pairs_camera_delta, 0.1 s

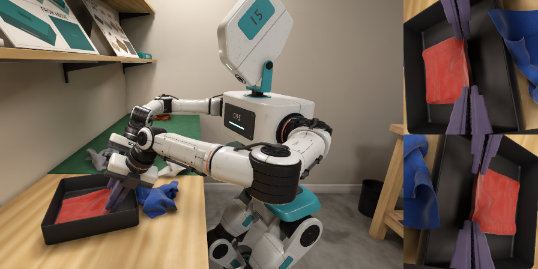R -303 172 750, -35 93 -15, -81 -38 -45, 2. L -263 205 649, -55 75 37, 81 37 45, 4. Base. Camera 443, 2 -95 -31

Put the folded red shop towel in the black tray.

R: position x=+7 y=+8 z=+6 rotation rx=+0.4 ry=+0.1 rz=-0.8 grip=-2 | L: position x=+7 y=+7 z=+5 rotation rx=+0.1 ry=+0.3 rz=-1.1 grip=+2 | base forward=+0 left=+0 turn_left=+0.0
